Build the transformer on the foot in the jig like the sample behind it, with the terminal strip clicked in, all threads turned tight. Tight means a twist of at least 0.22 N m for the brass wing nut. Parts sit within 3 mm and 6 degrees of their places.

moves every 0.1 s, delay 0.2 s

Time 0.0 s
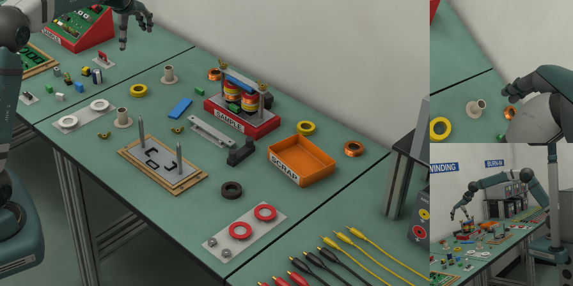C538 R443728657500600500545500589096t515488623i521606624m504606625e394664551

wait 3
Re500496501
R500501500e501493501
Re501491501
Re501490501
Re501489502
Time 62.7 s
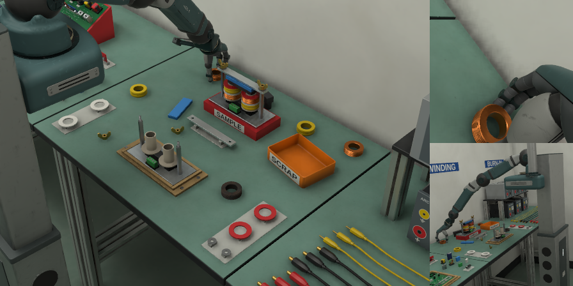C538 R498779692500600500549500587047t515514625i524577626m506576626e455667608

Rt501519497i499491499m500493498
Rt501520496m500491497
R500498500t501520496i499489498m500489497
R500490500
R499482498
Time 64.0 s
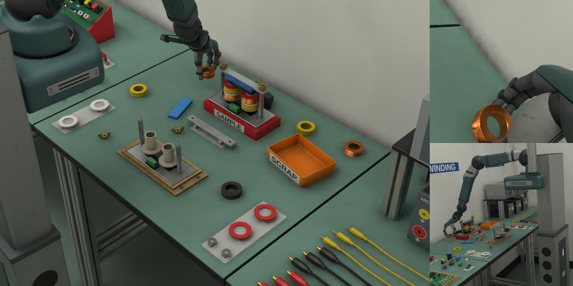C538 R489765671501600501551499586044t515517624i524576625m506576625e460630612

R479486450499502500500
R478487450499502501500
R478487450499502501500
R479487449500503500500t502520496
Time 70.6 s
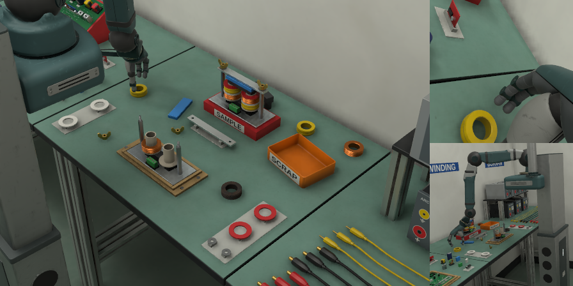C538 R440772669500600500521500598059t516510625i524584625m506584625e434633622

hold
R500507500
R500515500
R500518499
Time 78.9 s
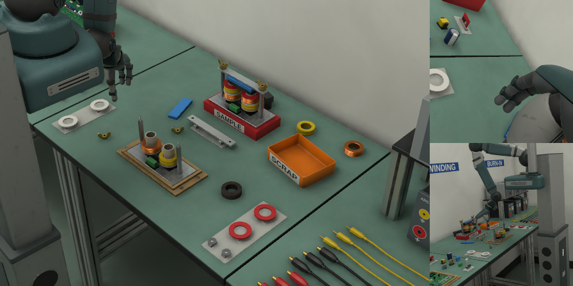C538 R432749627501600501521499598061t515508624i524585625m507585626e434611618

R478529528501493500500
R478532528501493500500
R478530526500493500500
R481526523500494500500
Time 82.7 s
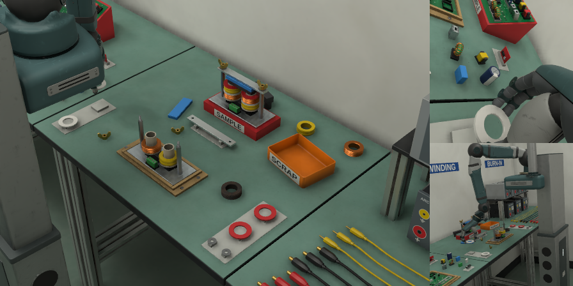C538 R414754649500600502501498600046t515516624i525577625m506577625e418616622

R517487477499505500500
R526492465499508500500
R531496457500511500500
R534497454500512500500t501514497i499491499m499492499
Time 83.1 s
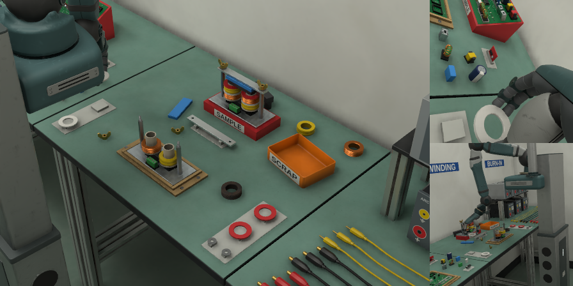C538 R421749639500600501509498600027t515527623i524570624m507569623e423609619

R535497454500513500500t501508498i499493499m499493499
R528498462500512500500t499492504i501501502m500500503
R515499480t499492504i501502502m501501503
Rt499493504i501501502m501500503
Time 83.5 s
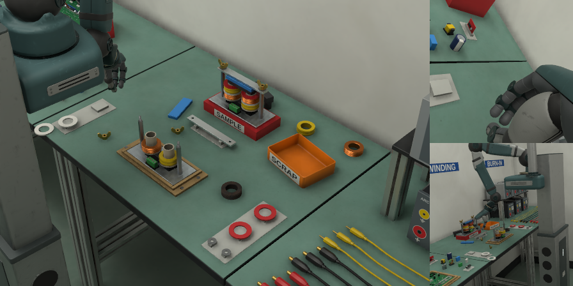C538 R434748621500600502527498596007t517540621i523562623m506561622e437612618

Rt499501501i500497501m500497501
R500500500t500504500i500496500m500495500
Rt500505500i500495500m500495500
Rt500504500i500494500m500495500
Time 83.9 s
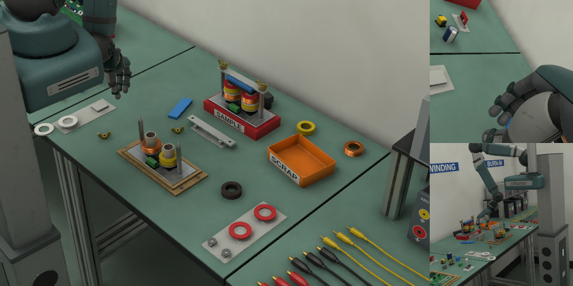C538 R435748620500600502528498596012t515534624i524562626m506561625e439612617

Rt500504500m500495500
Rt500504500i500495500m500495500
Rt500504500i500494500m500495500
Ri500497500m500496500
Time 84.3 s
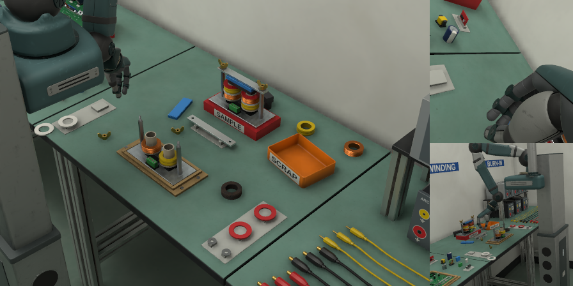C538 R435748620500600502528498596002t515539624i524556626m506555626e439612617

Rt499492502i501509502m499493495
Rt499474503i500527503m498486479
Rt500460501i496541501m499488460
Rt501462499i493535498m500497458
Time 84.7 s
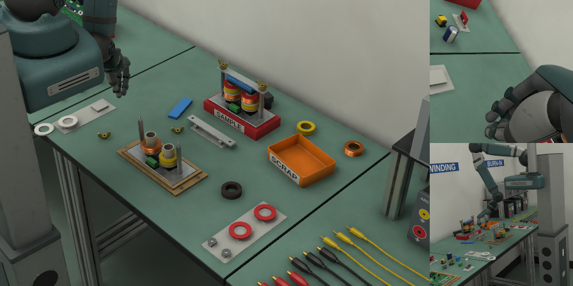C538 R435748620500600502528498596006t515533626i525563628m505545619e439612617

Rt501471497i494527496m501505470
Rt500482496i494515495m501505487
Rt500490497i497509497m501502495
hold
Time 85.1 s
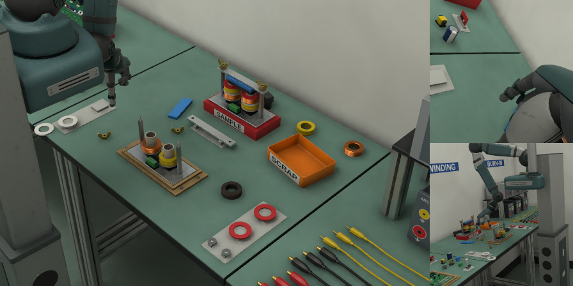C538 R435748620500600502528498596064t516493625i518602625m506543576e439612617

hold
hold
R489505501500497500500t499515501i499484500
R478512503500492500500t500517499i500481497
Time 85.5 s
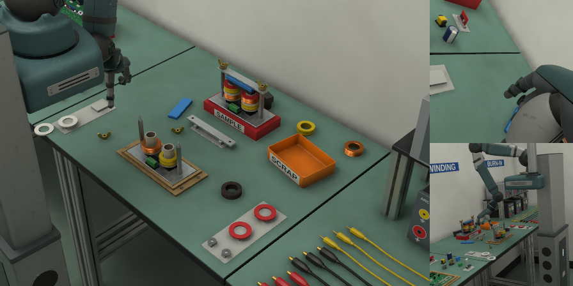C538 R435748620500600502528498596071t515488623i516606623m506543574e439612617

R466518505500488500500t500516496i500483494
R459520507500486500500t500512490i501486484
R454521507499484500500t501511484i501489486
R452521507499484500500t501511487i501490490
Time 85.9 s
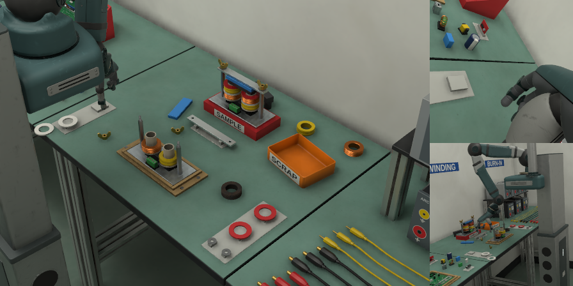C538 R423755622500600502512498599041t515507620i516583617m506543574e427619622

R451521507500484501500t501511491i501490497
R450521508500484500500t501510497i501490500
R451522507499485500500t501511499i500495500
R453524506499486500500t500506500i500498500
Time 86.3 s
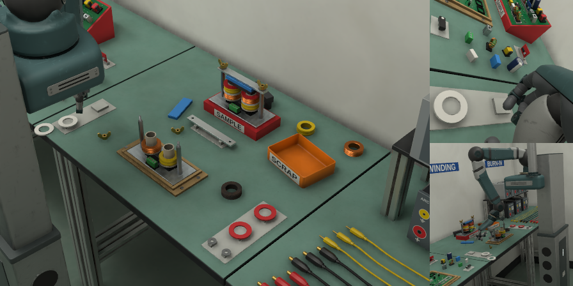C538 R400765625500600500485500599018t517522607i517568608m506543574e407628623

R455524506500487500500t499498499i500499499
R459523506500488500500t499497500i500498500
R466519504500491501500t500501500
R474514502500494501500t501503500
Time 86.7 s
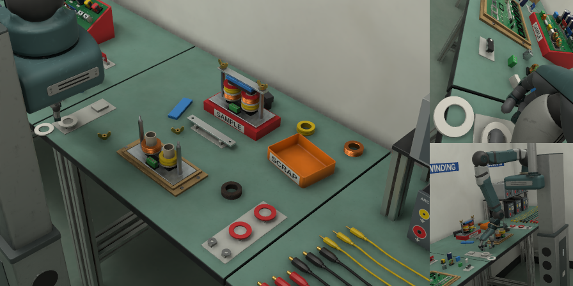C538 R384774627501600500469500595016t516524606i517567607m506543574e390636620

R485507501t501504500
R494502501500499500500t500501499i500497499
Rt500502500i500499500
Ri500498499
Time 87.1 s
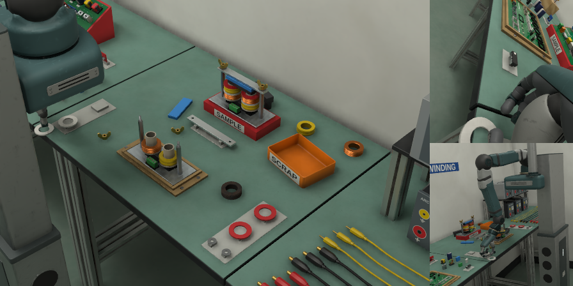C538 R377778628500600500463500593012t517527606i517566608m506543574e385639618

R501500498i500501500
R505500489501499499500
R509501481501498498500
R510503479501498498500
R508505483
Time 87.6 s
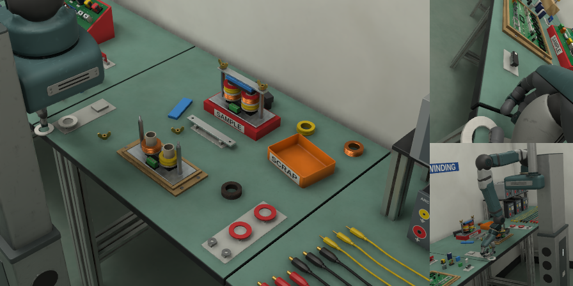C538 R378778625501600500462500593010t517529606i518565607m506543574e385640618

R504508491500499499500
R501510496
R500511499
R500510500
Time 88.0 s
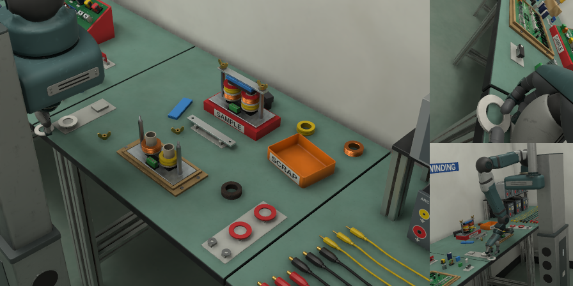C538 R381781619503600501460500592010t517529606i518566607m506543574e385644618

R500506500
hold
Ri500501501
hold
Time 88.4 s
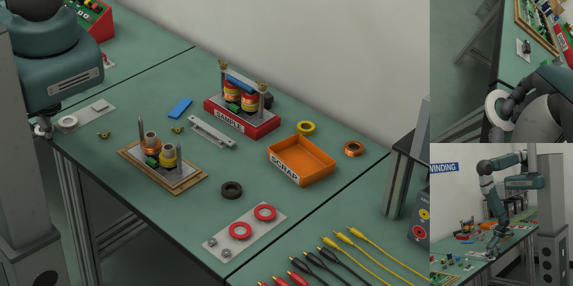C538 R381784619502600501460500592010t517529606i518565607m506543574e385647618

Rt500505500i500496501
hold
hold
Ri501495500
Rt501497500i501495500
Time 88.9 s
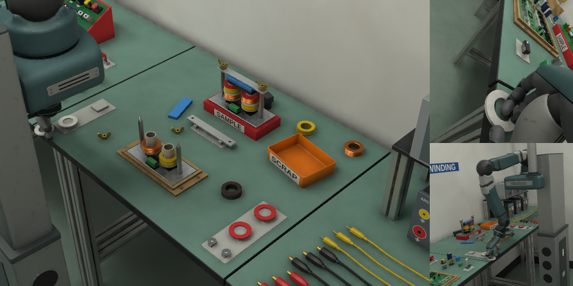C538 R381784619502600501460500592005t517533606i518562608m506543574e385647618

hold
R501501499t500496500i500496500
Ri500496501
Ri500496501
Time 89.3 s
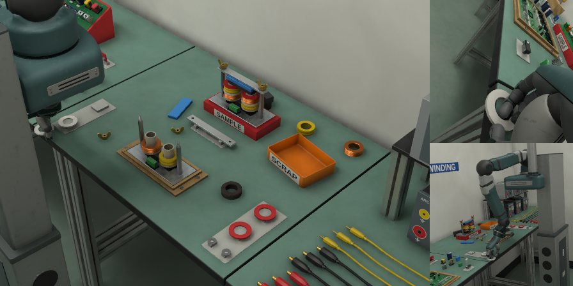C538 R381784619502600501460500592005t518531606i519558607m506543574e385647618

Ri500496501
hold
Rt500503499i500498499m500500499
Rt501505499i501497498m500500497
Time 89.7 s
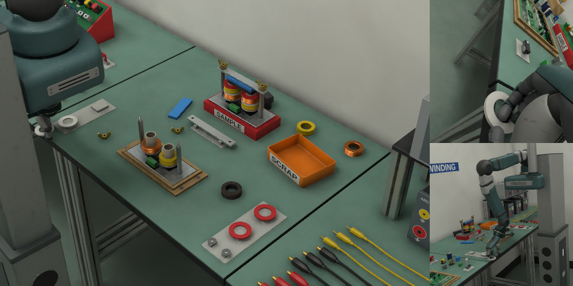C538 R381784619502600501460500592004t517529606i519554608m506543574e385647618

hold
Rt500503499m500500497
Rm500500497
Rm500500497
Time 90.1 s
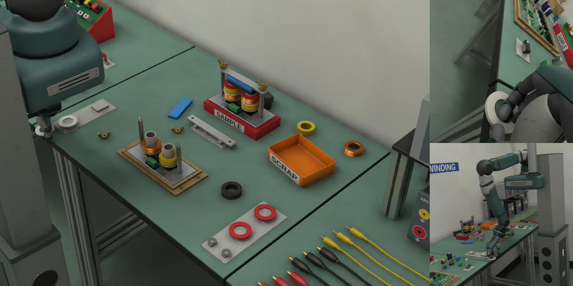C538 R381784619503600501460500592002t518533606i519555608m506543570e385647618

Rm500500497
hold
Rm500500497
R500500500
R501498501
R502496503500501500500m500501499
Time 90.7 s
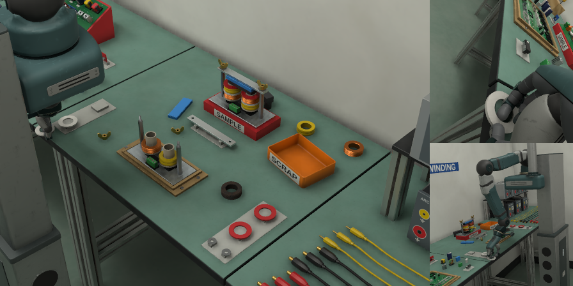C538 R381784619503600501460500592002t518533606i519555608m507543566e385647618

R503495505500502500500
R504495506500502500500
R505496506500502500500t500503498i500495498
R503498504t500503499
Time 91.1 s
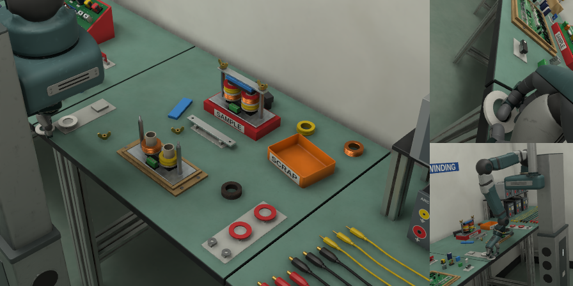C538 R382782620503600501462500592000t518533606i520553607m507544565e387645619

Rt500504501i500500501m500499510
Rt500504501
Rt500504501i500500501
Rt500504501
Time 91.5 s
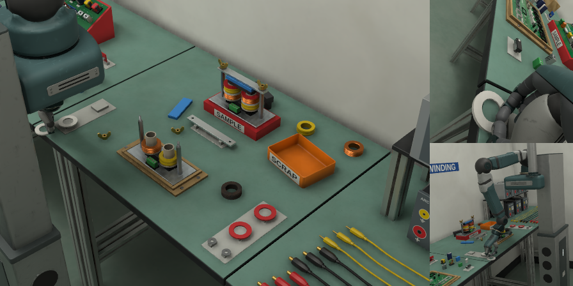C538 R383782622503600501463500593000t518537605i519551607m507543569e388644619

Rt500504500
Rt500500499
Rt500501499i500498499m500500499
Rt500498499i500502499
Rt500493501i499509500
Rt500490500i498513500m500501500
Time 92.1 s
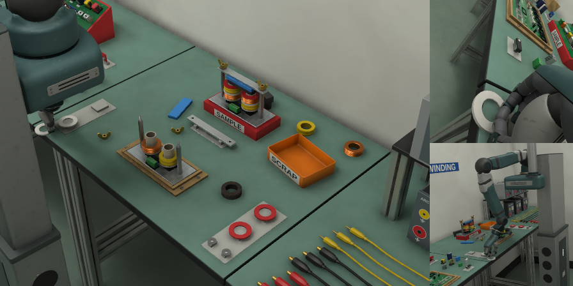C538 R383782622503600501463500593000t517539606i519552608m507543574e388644619

Rt500491500i498512500
Ri499507500
hold
hold
